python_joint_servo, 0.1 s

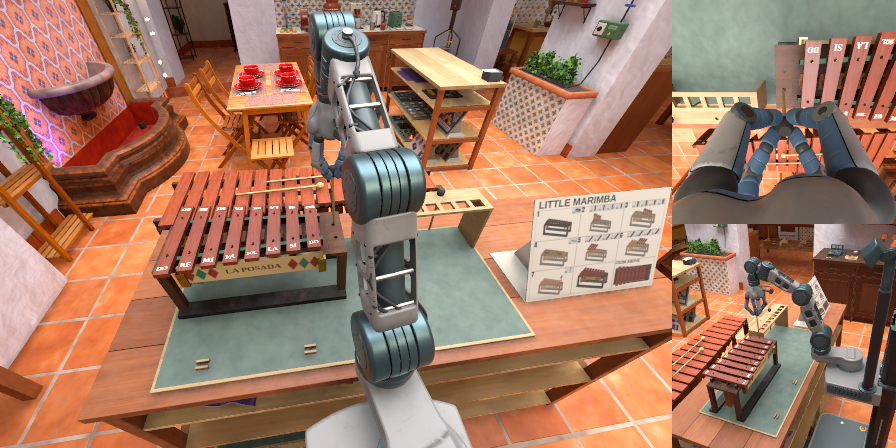R joints -11 3 16 53 0 111 -38, 582 81 373, 0 0 -100, 70 71 0, 17, tips 0 -16 157, 17 0 157, 0 21 157, -19 0 156. Torso joints 585. Base. Head -8 43. Camera 22 152 723, 73 -10 -68, -14 -99 0
arm.servo_j([-0.186, 0.046, 0.285, 0.919, 0.006, 1.938, -0.656])
arm.gripper.move(0.017)
arm.move_thumb(0.000, -0.016, 0.157)
arm.move_index(0.017, 0.000, 0.157)
arm.move_middle(0.000, 0.021, 0.157)
arm.move_ring(-0.019, 0.000, 0.156)
torso.move(0.585)
base.move(0.000, 0.000, 0.000)
head.move(-0.138, 0.749)

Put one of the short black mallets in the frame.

arm.servo_j([-0.188, 0.047, 0.268, 0.969, 0.007, 1.906, -0.655])
arm.gripper.move(0.003)
arm.move_thumb(0.000, 0.001, 0.147)
arm.move_index(-0.009, 0.000, 0.140)
arm.move_middle(0.000, -0.009, 0.139)
arm.move_ring(0.009, 0.000, 0.140)
